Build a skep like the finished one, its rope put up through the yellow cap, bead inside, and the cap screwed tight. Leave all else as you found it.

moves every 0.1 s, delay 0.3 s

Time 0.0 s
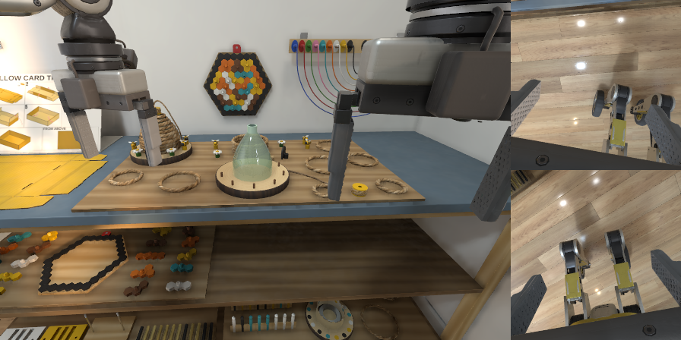C527 R535535295500600500597500474110e595492255 L449542336500600500597500474110e404494280 E515526

hold
R500498500 L500498500
R500492500e500492500 L500492500e500492500
R500484500e500483500 L500484500e500483500
R500478500e500479500 L500478500e500479500
R500474500e499478500 L500474500e501478500
R500475500e499478500 L500475500e501478500
R500479500e500479500 L500479500e500479500
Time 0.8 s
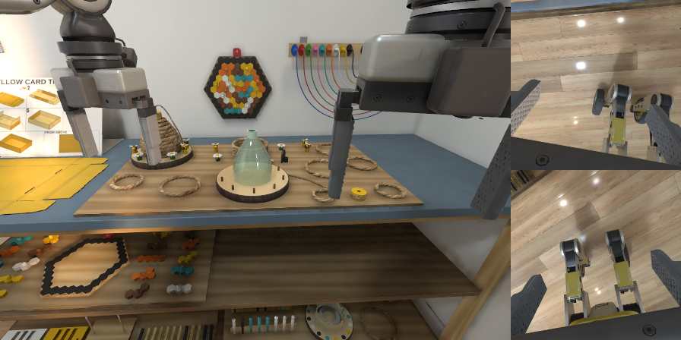C527 R535534295500600500597500474110e594493255 L449541336500600500597500474110e404495280 E515526

R500481500e500480500 L500481500e500479500
R500480500e500480500 L500480500e500480500
R500481500e500480500 L500480500e500480500
R500481500e500480500 L500481500e500480500
R500482500e500480500 L500483500e499481500
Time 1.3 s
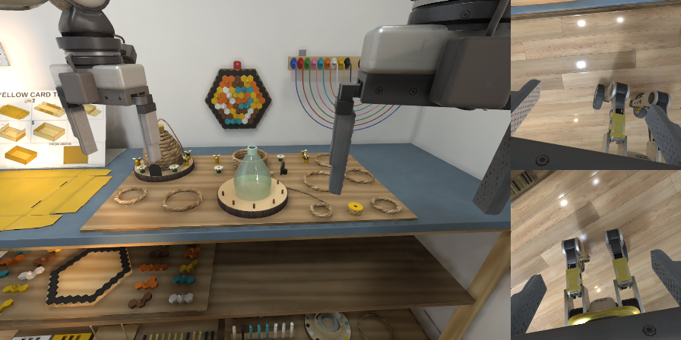C527 R535533295500600500597500474110e594491255 L449540336500600500597500474110e404494280 E515526

R500486500e501482501 L500487500e498482501
L500494500
hold
R500500500 L500500500
hold
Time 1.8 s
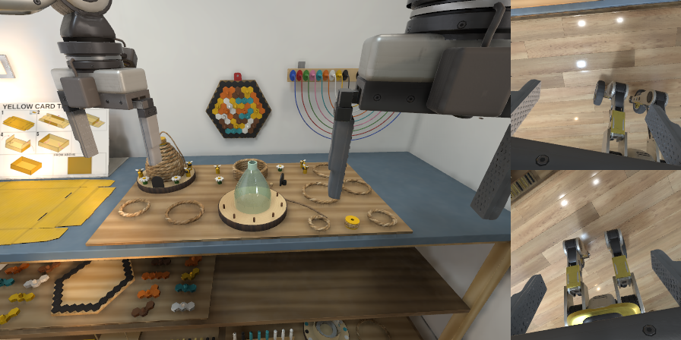C527 R535535295500600500597500474110e594492255 L449542336500600500597500474110e404495280 E515526

hold
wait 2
L498499500500499500500
L495497499501498500500
L492496499501498499500
L490495498501497499500e494500492
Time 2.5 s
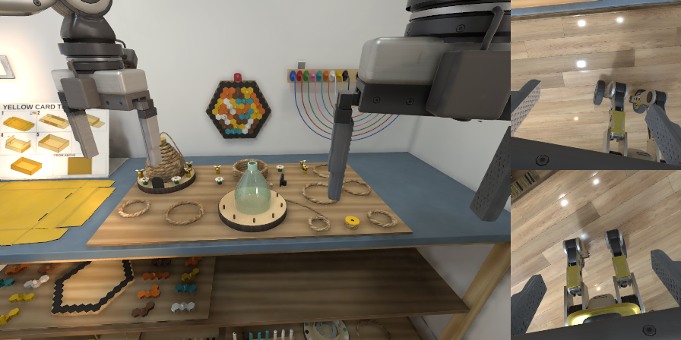C527 R535535295500600500597500474110e595492255 L449542336500600500597500474110e404494280 E515526

L488495498501496499500e493499490
L486494497502495498500e491501489
L484493496502494498500e490502487
L483493495502494497500e489503486
L481493494502494497500e488504485
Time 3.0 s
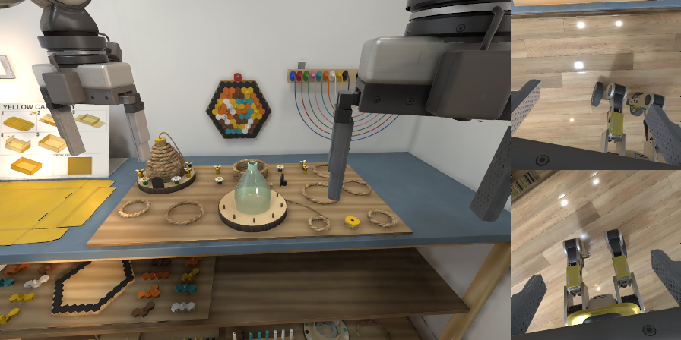C527 R535535295500600500597500474110e595492255 L444540335502600502598499480110e400495276 E515526

L480493493502493497500e487506484
L480494492501493496500e486508484
L479496491501493495500e486509483
L480497491501492494500e485511482
L481498490501493494500e485514483
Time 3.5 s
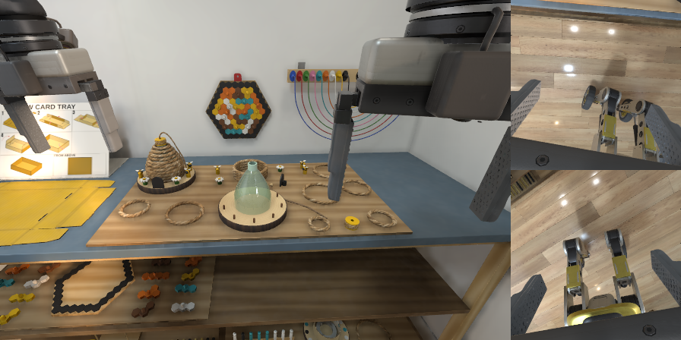C527 R535535295500600500597500474110e595492255 L435536332507600507599494491110e394497269 E515526

L482499490501494493500e485517484
L484501490501494492500e486518485
L487503490501494492500e486520487
L490505490500495492500e487522489
L492506491500497491500e488525492
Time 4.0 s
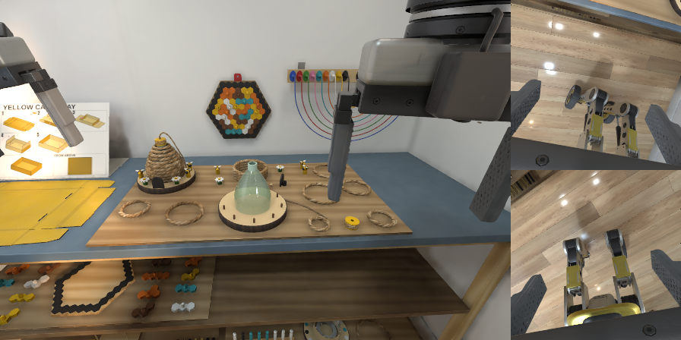C527 R535535295500600500597500474110e595492255 L424535327518598510598482504110e386504259 E515526

L495506493500498491500
L499507494499499491500
L504507495499500491500e493524501
L507506496500502492500e494526504
L510506497500503493500e496525509
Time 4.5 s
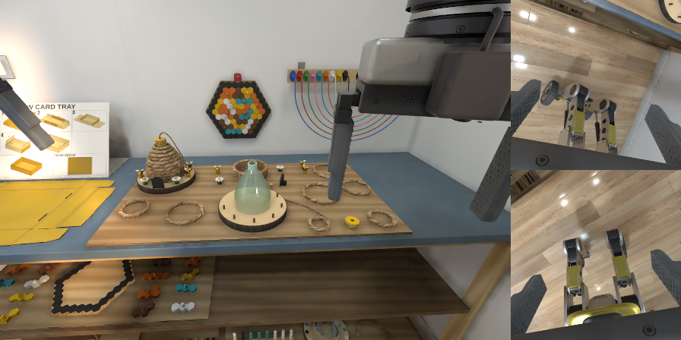C527 R535535295500600500597500474110e595492255 L419537322533593513593465512110e379517254 E515526

L513506498499504493500e498522512
L516506500499506494500e499522514
L518508501499508495500e500521518
L520509503499509496500e502516520
L522509504499510498500
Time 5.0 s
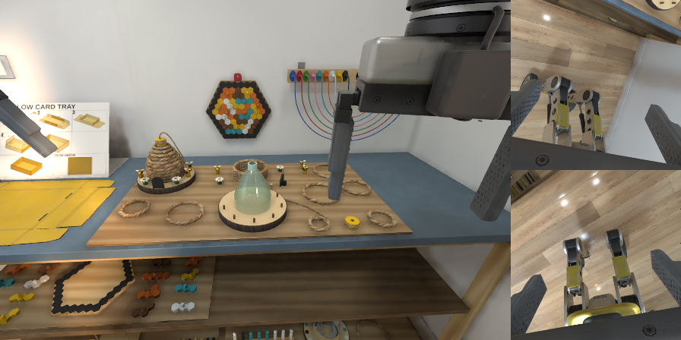C527 R535534295500600500597500474110e595492255 L424541320549587510586450508110e376533259 E515526

L524509504499511500500
Re500500500 L525507503500512501500e508506524
L525505502501512502500e510500522
Re500500500 L526503501501512504500e510495523
L525503501501511505500e512492522
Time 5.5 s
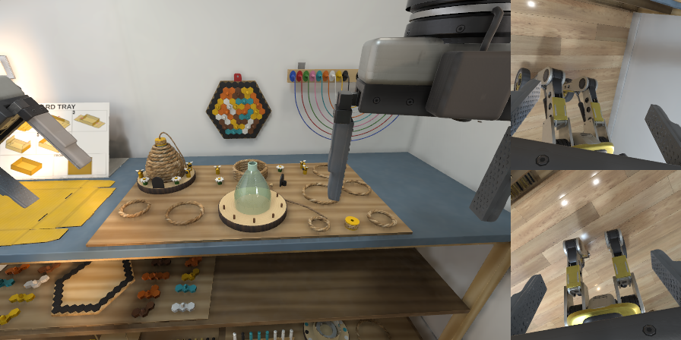C527 R535535295500600500597500474110e595492255 L436546322553585498584447492110e379540271 E515526

L522500501502511506500e511490519
L519499500503510507500e511486517
L517499499503509508500e511484515
L515498499503508508500e511486514
L512498499503507509500e511484512
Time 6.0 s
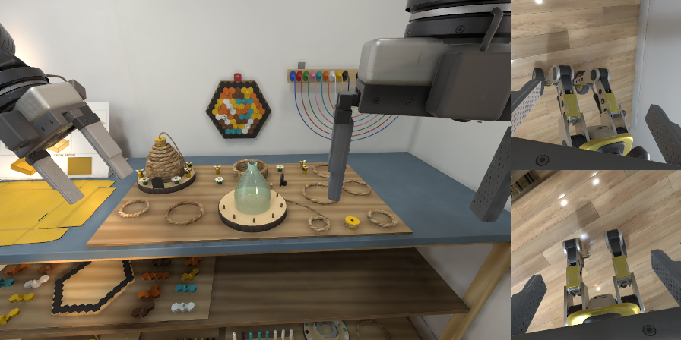C527 R535535295500600500597500474110e595492255 L448547322545589490585454474110e384537281 E515526

L510497499503506509500e510482509
L508496499503505509500e510480507
L505497499504505509500e509480504
L503497499504504509500e508482502
L502496500503503508500e508483502
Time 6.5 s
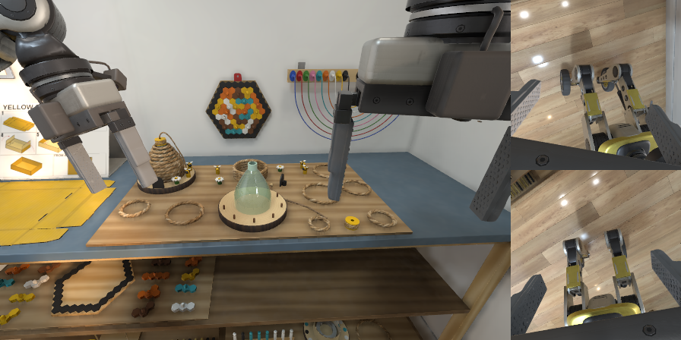C527 R535535295500600500597500474110e595492255 L456546322528595490586470459110e390527288 E515526

L501496500503502507500e507484501
L500496500503501507500e506485499
L500497500503501506500e506486499
L499497500502501505500
L498497500502501505500e504490498
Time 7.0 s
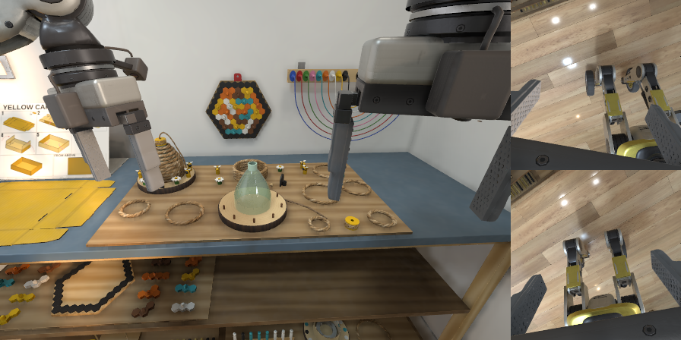C527 R535535295500600500597500474110e595492255 L458544322510599496587489452110e395516289 E515526

L498498500502500504500
L499498500501500503500
Le502495499
hold
L500499500
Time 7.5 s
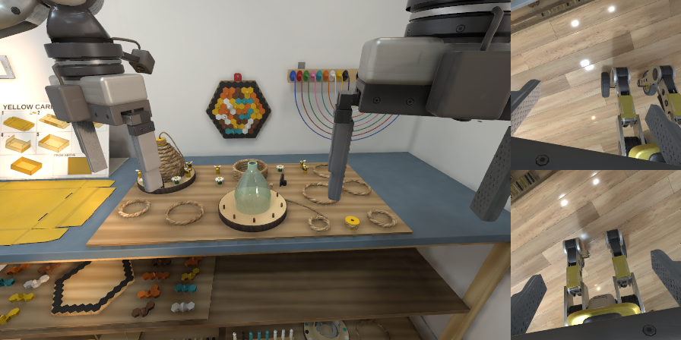C527 R535534295500600500597500474110e595492255 L457542322502600500587498450110e397512289 E515526

hold
hold
R476495497497509516500
R452488494493519532500
R445478495490524538500e512510500
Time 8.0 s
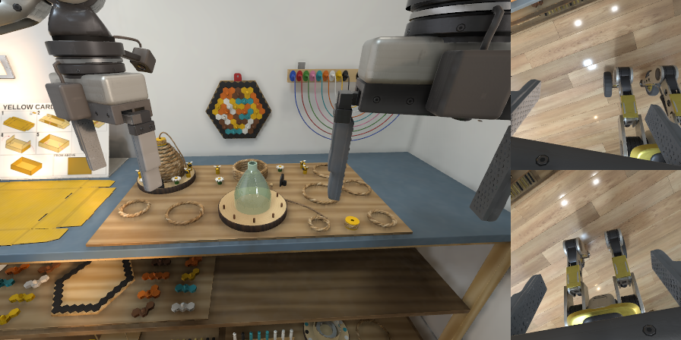C527 R535534295500600500597500474110e595492255 L457542322500600500587500450110e397510288 E515526

R446468497487526539500e512509498
R451457502484527539500e512510499
R459450507482527538500e512510498
R469445512479527537500e511509497
R478443517477526537500e511508496
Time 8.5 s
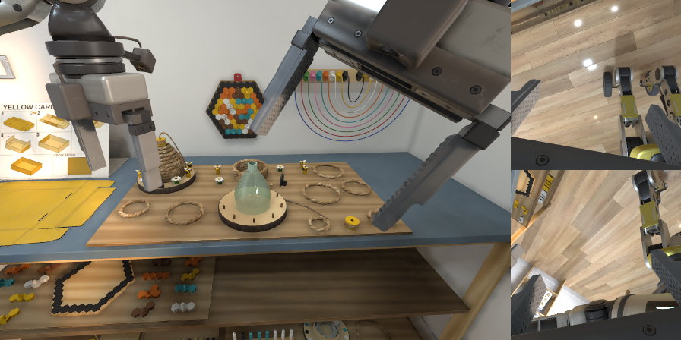C527 R510523293443582496566543438110e599496256 L457542322500600500587500450110e397510288 E515526

R489442523476526536500
R498442527474525535500
R508445531473523535500
R517450535472523535500
R527456538471522534500
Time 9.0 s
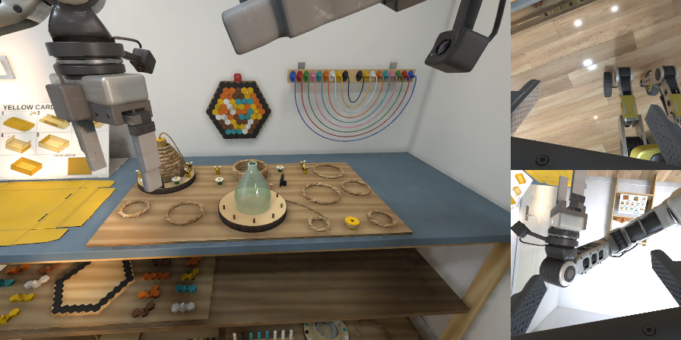C527 R498490303404523516489524403110e605501253 L457542322500600500587500450110e397510288 E515526

R534461539471521534500
R541470540471521534500
R546479539471520534500
R551489537471520534500
R554498535470520534500
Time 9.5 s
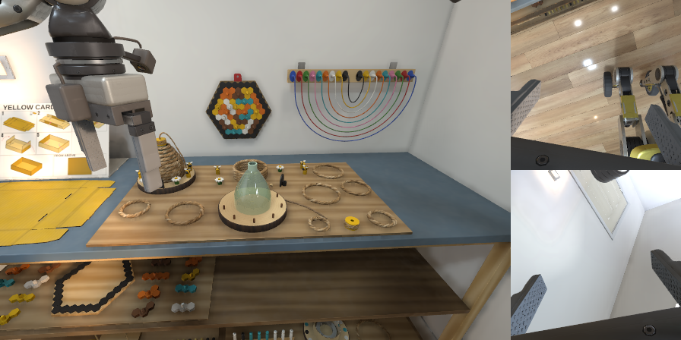C527 R514467324418482555459453422110e609499247 L457542322500600500587499450110e397510288 E515526

R556508531470519534500e496484478
R557517527471519534500
R557527521470520533500e494487481
R555534515470521533500e501497489
R552542507470521532500e509509497
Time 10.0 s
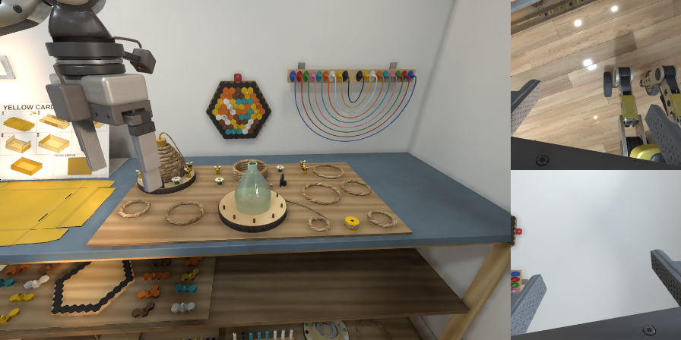C527 R540467341455480587484406470110e608493237 L457542322500600500587499450110e397510288 E515526

R549550500469521532500e512514501
R543555490469522531500e511512499
R538557481468523530500e508507496
R532558471467524528500e505504494
R527558461466524526500e504503492
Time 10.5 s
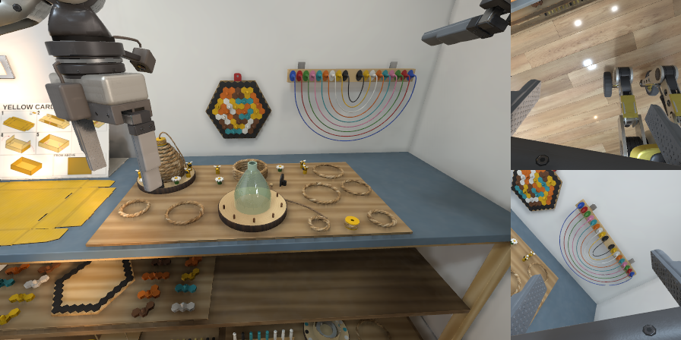C527 R572492344498526597551417523110e612495232 L457542322500600500587499450110e397510288 E515526

R521556451465524524500e505504493
R515551442464525522500e508509496
R510544433461525519500e507508496
R507536427460523516500e505505494
R504524428463520512500e503502492
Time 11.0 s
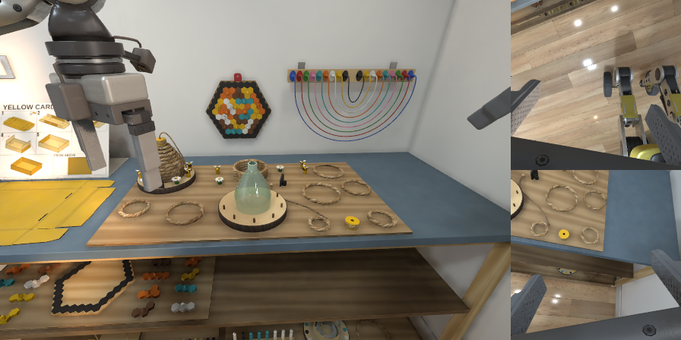C527 R585520324509576564590467527110e614497229 L457542322500600500587499450110e397510288 E515526

R503513437468515507500e502502493
R501505463481508503500e501501497
R500501488493503501500e500499500
hold
hold
